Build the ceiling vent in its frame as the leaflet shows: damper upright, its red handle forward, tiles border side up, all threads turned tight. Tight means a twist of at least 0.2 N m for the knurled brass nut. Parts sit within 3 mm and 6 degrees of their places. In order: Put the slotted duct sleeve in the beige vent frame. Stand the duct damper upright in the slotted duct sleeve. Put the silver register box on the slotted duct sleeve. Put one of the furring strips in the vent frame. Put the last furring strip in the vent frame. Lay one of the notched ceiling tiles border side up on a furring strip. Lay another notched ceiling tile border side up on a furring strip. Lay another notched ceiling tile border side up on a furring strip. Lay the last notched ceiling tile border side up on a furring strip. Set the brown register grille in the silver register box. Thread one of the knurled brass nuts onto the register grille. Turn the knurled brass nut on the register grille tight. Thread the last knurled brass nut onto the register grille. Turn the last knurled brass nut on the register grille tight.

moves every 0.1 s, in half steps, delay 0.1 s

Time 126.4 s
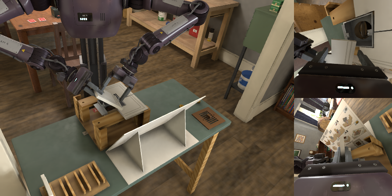C539 R464649431585542468448576462011e332598460 L472660446448577462578560515097e566581514

hold
hold
L499498502500500500468
hold
hold
hold
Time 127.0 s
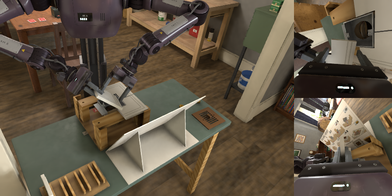C539 R464649431585542468448576462011e332598460 L472660446448577462578561516085e566581514

hold
hold
hold
hold
R499498502500500500525
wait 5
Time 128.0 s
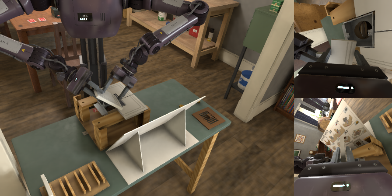C539 R464648431585542468448576462034e332598460 L472660446448577462578561516076e566581514

hold
hold
R493496506
R480490510
R460480519
R440470525
